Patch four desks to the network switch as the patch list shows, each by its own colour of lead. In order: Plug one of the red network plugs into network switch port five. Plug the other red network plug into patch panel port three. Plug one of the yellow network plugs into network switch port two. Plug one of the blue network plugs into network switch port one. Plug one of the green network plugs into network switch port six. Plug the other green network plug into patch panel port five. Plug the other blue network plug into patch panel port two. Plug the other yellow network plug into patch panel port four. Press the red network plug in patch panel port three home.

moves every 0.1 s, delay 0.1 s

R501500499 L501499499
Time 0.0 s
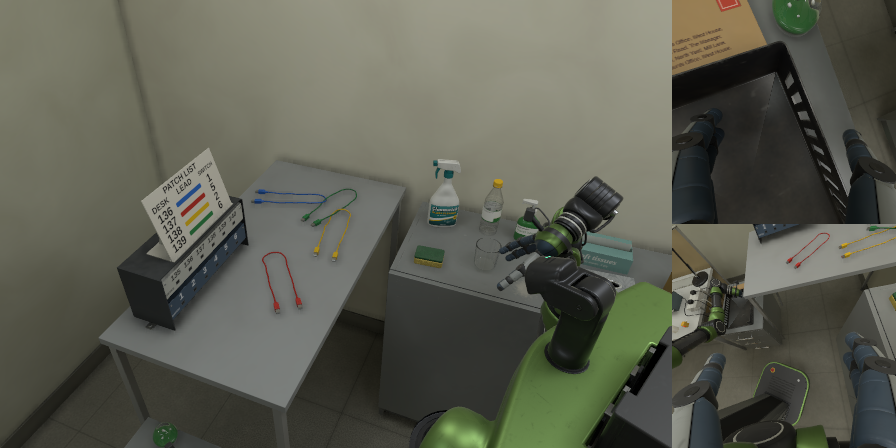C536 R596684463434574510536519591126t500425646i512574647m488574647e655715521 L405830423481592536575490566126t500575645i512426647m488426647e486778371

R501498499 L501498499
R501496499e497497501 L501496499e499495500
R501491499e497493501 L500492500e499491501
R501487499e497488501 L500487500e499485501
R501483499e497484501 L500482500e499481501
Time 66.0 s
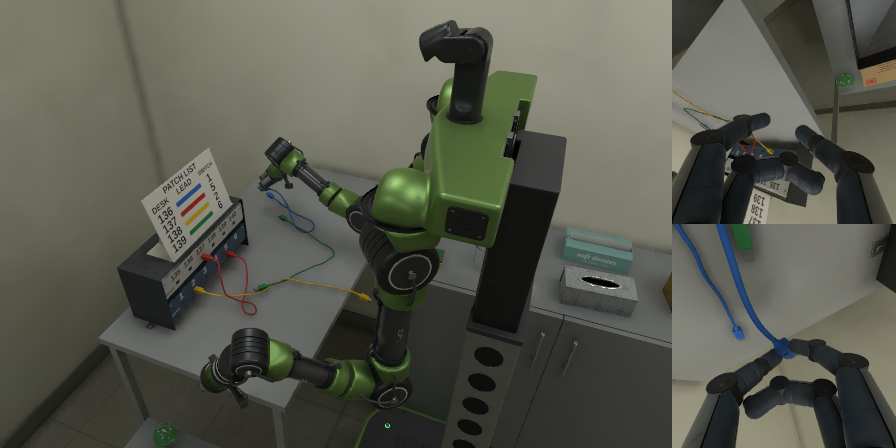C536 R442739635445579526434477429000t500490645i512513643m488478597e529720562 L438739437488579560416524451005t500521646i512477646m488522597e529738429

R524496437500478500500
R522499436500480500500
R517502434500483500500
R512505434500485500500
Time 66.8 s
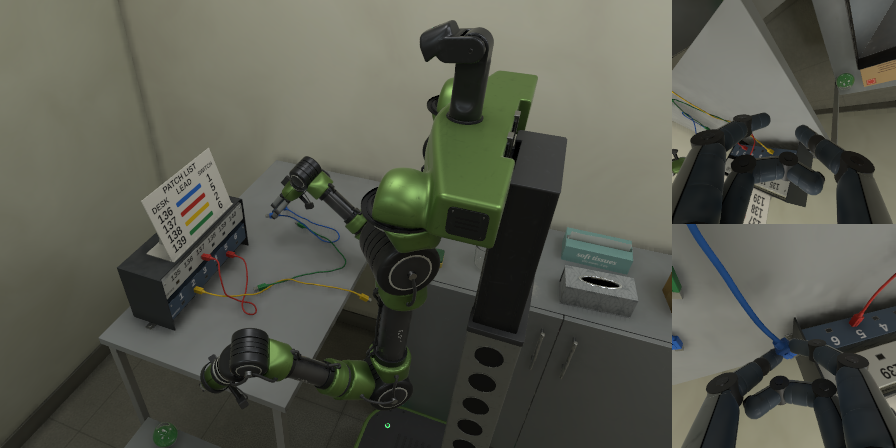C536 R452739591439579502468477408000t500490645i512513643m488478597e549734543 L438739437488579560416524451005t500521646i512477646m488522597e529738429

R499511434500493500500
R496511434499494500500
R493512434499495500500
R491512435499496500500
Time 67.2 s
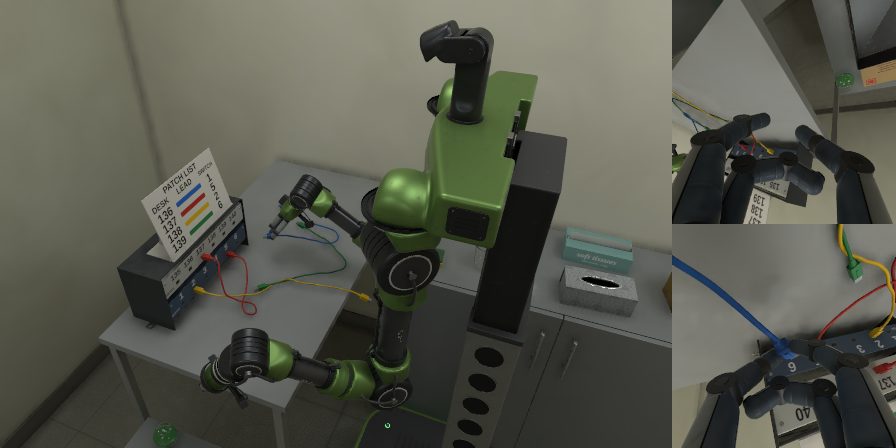C536 R452743569439579497476478406000t500490645i512513643m488478597e555736536 L438739437488579560416524451005t500521646i512477646m488522597e529738429

R489512435
R488511435500498500500
R485510435500500500500
R482509436499501500500
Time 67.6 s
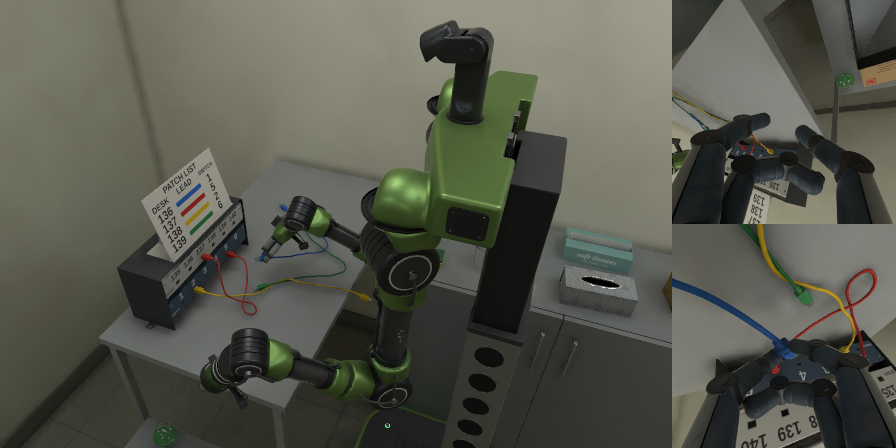C536 R448747547439579495479477405000t500490645i512513643m488478597e555736531 L438739437488579560416524451005t500521646i512477646m488522597e529738429

R479509437499504500500
R476508438499506500500
R472507439500511500500
R467506441499515500500
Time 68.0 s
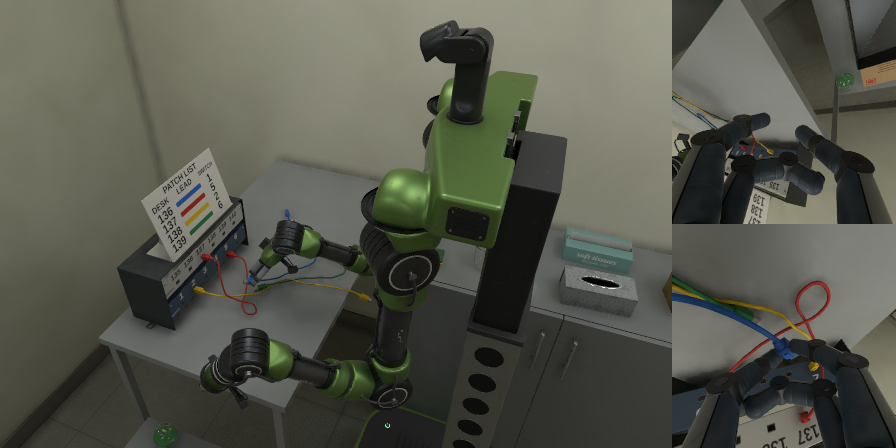C536 R440750526439579497475477406000t500490645i512513643m488478597e548735526 L438739437488579560416524451005t500521646i512477646m488522597e529738429

R460505446499522501500
R455504452498527501500
R449503465497531502500
R447502478496532503500
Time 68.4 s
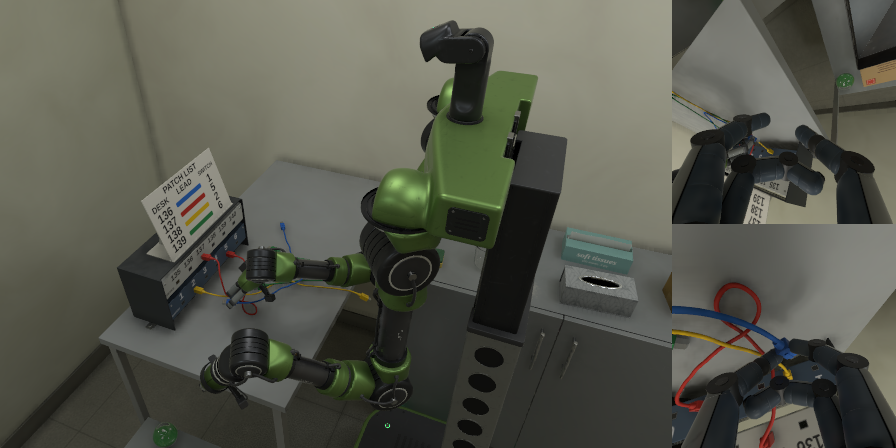C536 R427753507439579510455476414000t500490645i512513643m488478597e531726515 L438739436488579560416524451005t500521646i512477646m488522597e529738429

R451501493499527501500
R460501502502519498500
R476501506
R490500505
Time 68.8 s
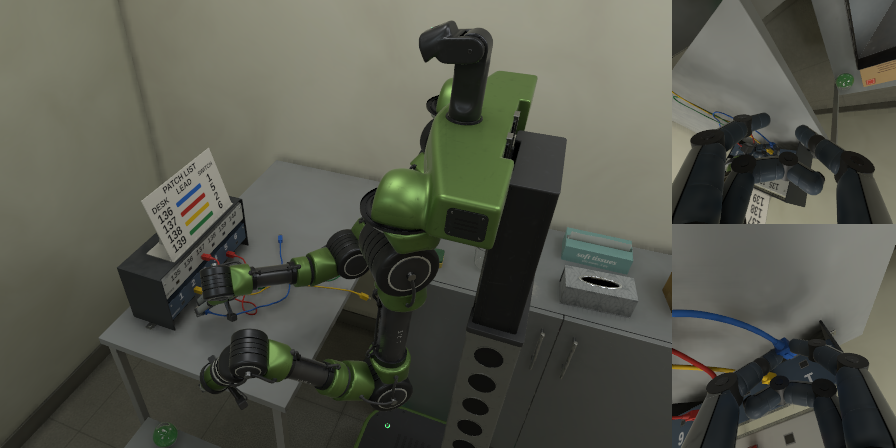C536 R409754503445578529430475433000t500490645i512513643m488478597e509708506 L437739436488579560416524451005t500521646i512477646m488522597e529738429

hold
R501498501500500500500
hold
hold
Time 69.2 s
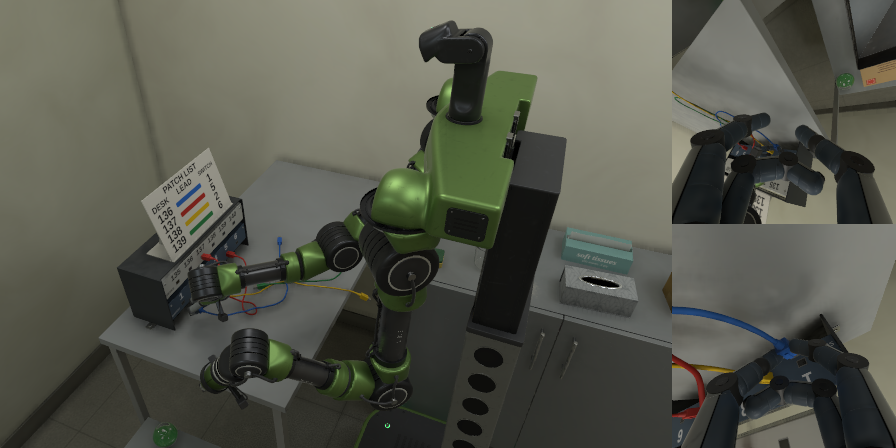C536 R407754504447579531428477435000t500490645i512513643m488478597e505703505 L438739437488579560416524451005t500521646i512477646m488522597e530738429

hold
hold
hold
R498498504499500500500
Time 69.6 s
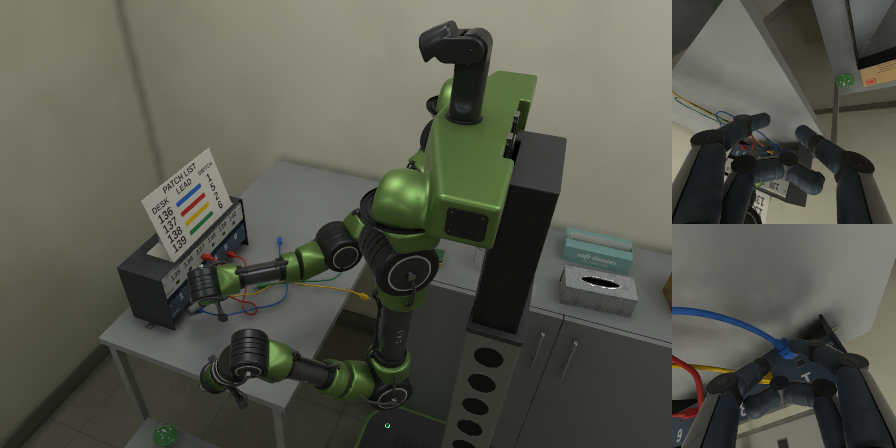C536 R406754504447579531428477435000t500490645i512513643m488478597e505702505 L438739436488579560416524451005t500521646i512477646m488522597e529738429

R495496506498499500500
R491495508
R491496507498499500500
R491497506
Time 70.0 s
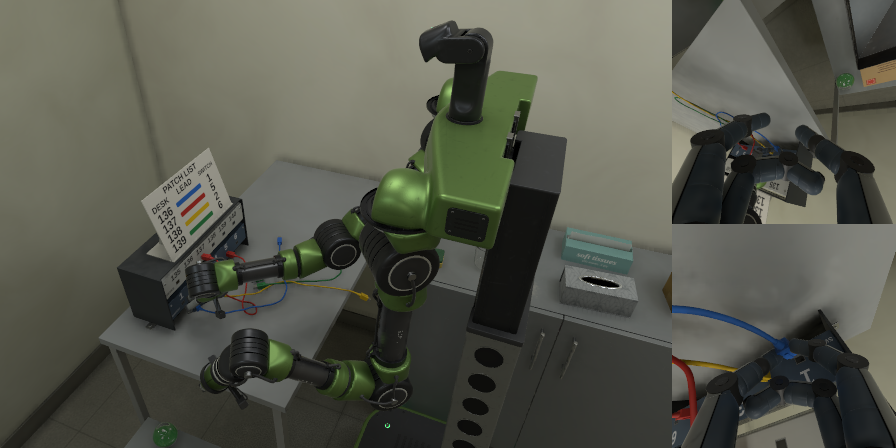C536 R404753505447579530428476435000t500490645i512513643m488478597e504701506 L438739436488579560416524451005t500521646i512477646m488522597e529738429

R492498505
R493498504
R494499504
hold
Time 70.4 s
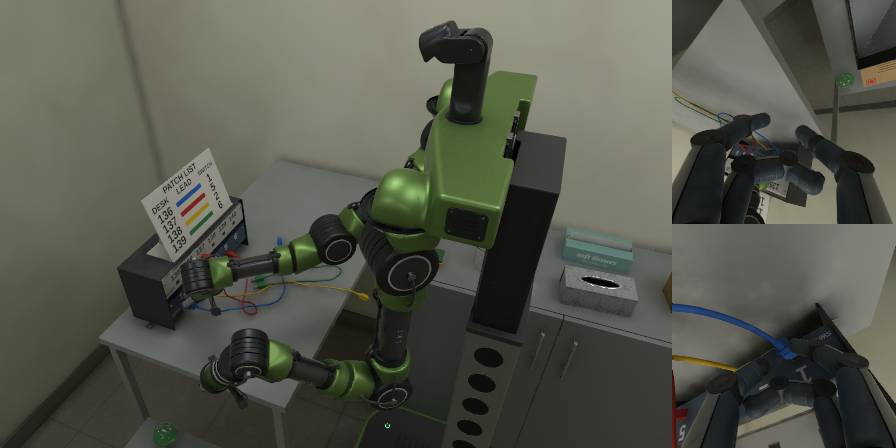C536 R401753507447580529428476435000t500490645i512513643m488478597e501698507 L438739436488579560416524451005t500521646i512477646m488522597e529738429

R499499502
R500499502500500500500
hold
hold
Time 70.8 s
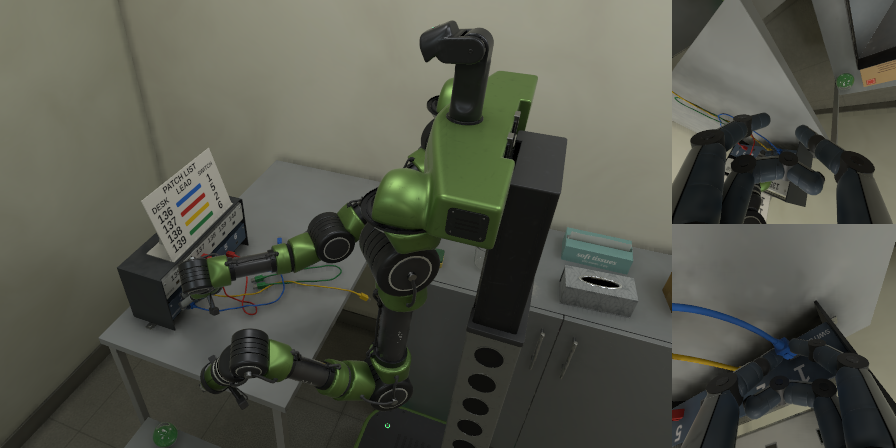C536 R400753507447580529428476434000t500490645i512513643m488478597e499696507 L438739436488579560416524451005t500521646i512477646m488522597e529738429

hold
R497499503
R494499504
R491499505
R491500505
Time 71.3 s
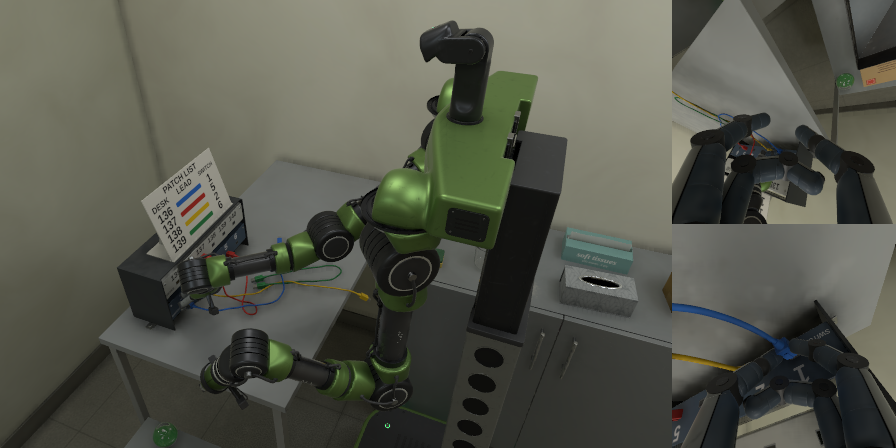C536 R400753508447580529429476434000t500490645i512513643m488478597e498694507 L438739436488579560416524451005t500521646i512477646m488522597e529738429

R490499506
R490499506
R492499506
R495499505
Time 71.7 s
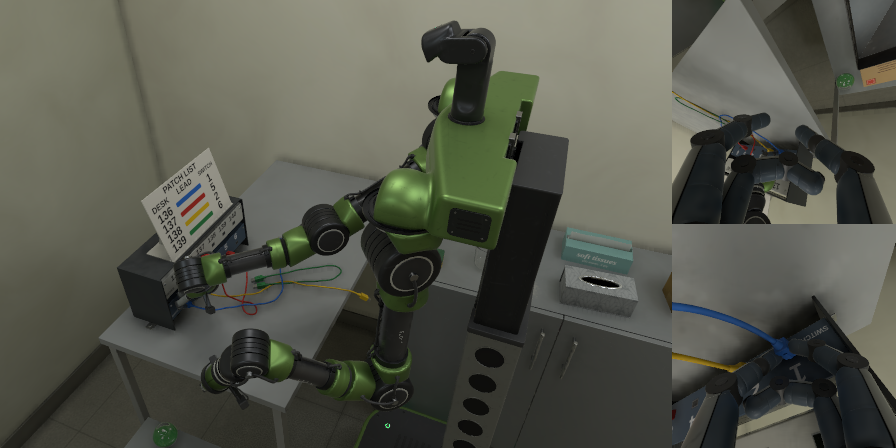C536 R398753508447580528428476434000t500489645i512512643m488478597e495689506 L438739436488579560416524451005t500521646i512477646m488522597e529738429

R499499503
R504499501
R505499501
hold
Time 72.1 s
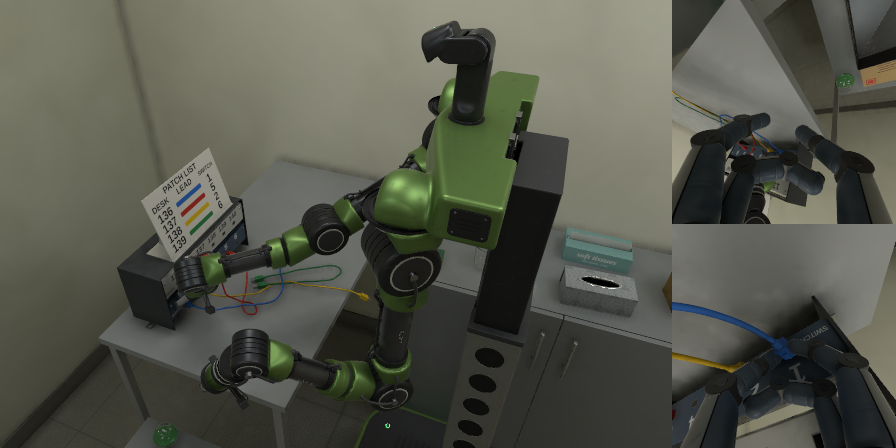C536 R398753508447580528428476434000t500489645i512512643m488478597e496690506 L438739436488579560416524451005t500521646i512477646m488522597e529738429

hold
hold
hold
hold
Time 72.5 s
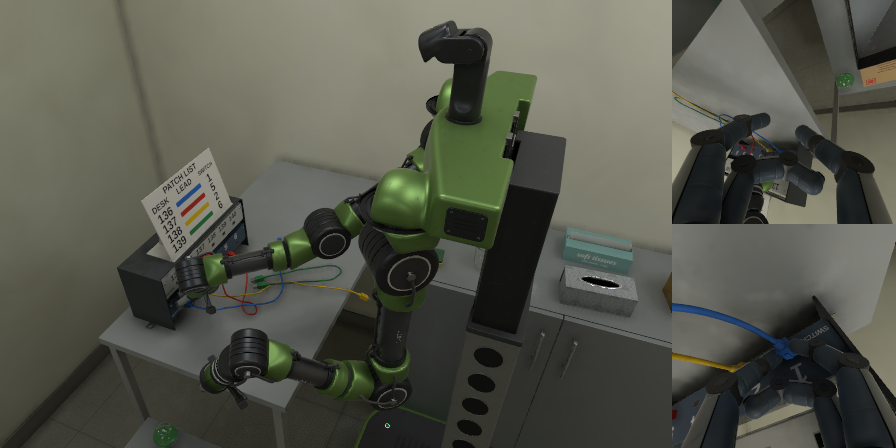C536 R398753508447580528429476434000t500490645i512513643m488478597e497693507 L437739436488579560416524451005t500521646i512477646m488522597e529738429

Rt500485500i500510499
Rt500488498i500509498
Rt500490496i500509497
Rt500492499i500512499
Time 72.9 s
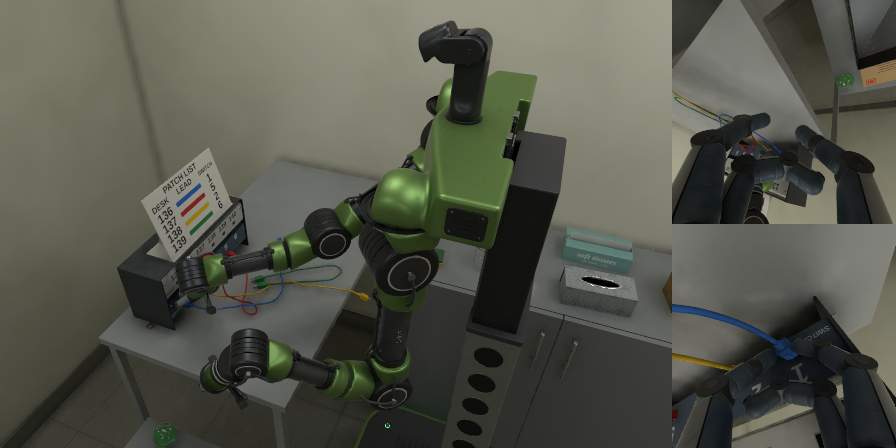C536 R398753508447580529428476435001t500481644i512519642m488478597e497693507 L438739436488579560416524451005t500521646i512477646m488522597e529738429

R502499500t500498502i500505503
Rt500500503i500499504
Ri500495503
Rt500502501i500497503
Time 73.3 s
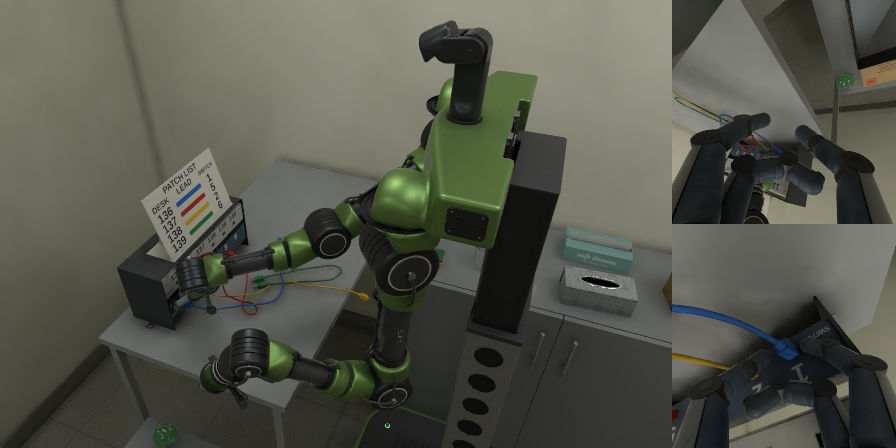C536 R398753508447580529428476435007t500478645i512525644m488478597e497693507 L438739436488579560416524451005t500521646i512477646m488522597e530738429

hold
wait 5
R503499502
hold
hold
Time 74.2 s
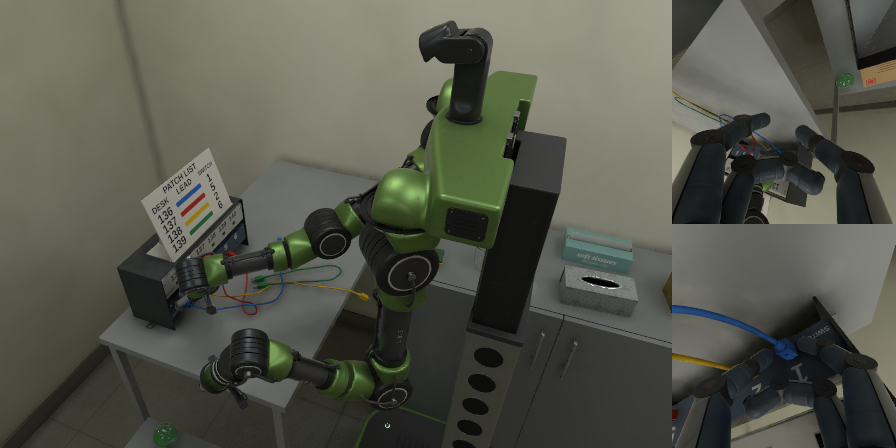C536 R398753508447580529428476435005t500479645i512523646m488478597e497693507 L438739436488579560416524451005t500521646i512477646m488522597e529738429

hold
hold
R513491498502499502500
R526482496503498504500
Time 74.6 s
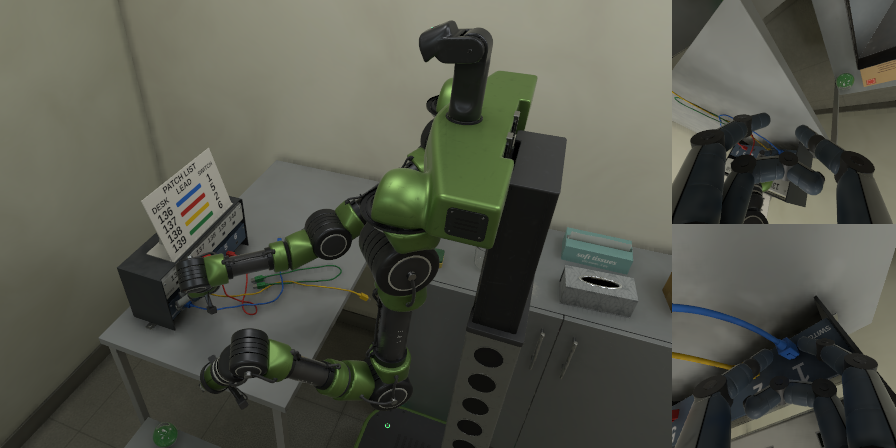C536 R399753508447580529428476435005t500479645i512523646m488478597e498694507 L438739436488579560416524451005t500521646i512477646m488522597e529738429

R536474499503495507500
R539470507502492510500
R540469514501489512500
R542464522501486510500
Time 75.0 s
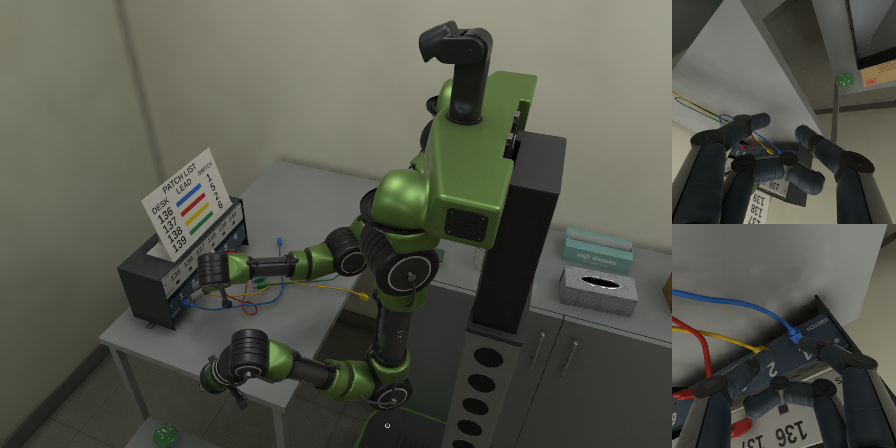C536 R409745508439574527435472429005t500479645i512523646m488478597e510709508 L438739436488579560416524451005t500521646i512477646m488522597e529738429

R545459529502482506500
R548456536505479500500
R550459541508476495500
R548476546508474488500
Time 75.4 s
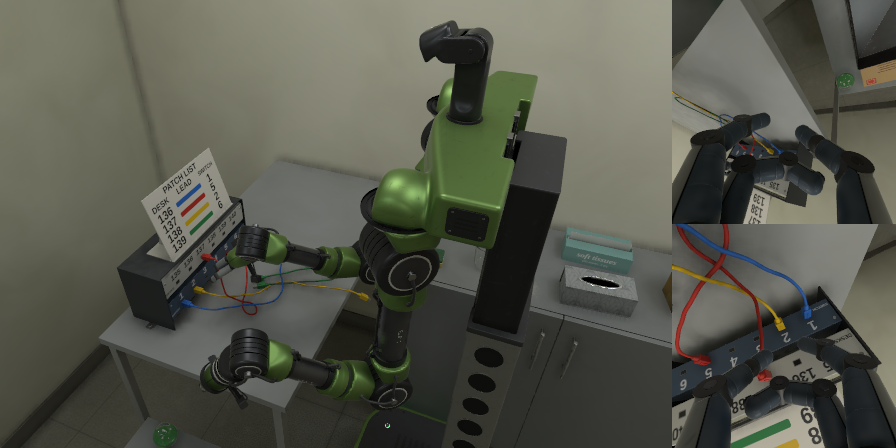C536 R423732517430570514453471417005t500479645i512523646m488478597e527724516 L438739437488579560416524451005t500521646i512477646m488522597e529738429

R543498550506473482500
R536522552504474484500
R530539551501475489500
R527550550501476496500
